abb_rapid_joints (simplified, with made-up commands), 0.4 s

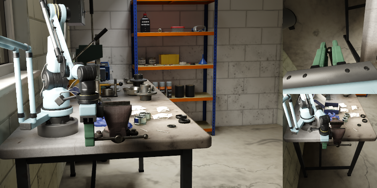R joints 50 13 141 0 90 -64, 201 -239 905, 0 0 -100, -25 97 0, 17. Camera 496 -1183 1217, -13 98 -17, 99 13 -2
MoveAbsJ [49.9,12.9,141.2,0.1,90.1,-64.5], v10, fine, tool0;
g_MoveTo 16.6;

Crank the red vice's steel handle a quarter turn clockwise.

MoveAbsJ [49.3,8.9,135.9,-0.1,90.0,-63.6], v60, fine, tool0;
g_MoveTo 0.2;
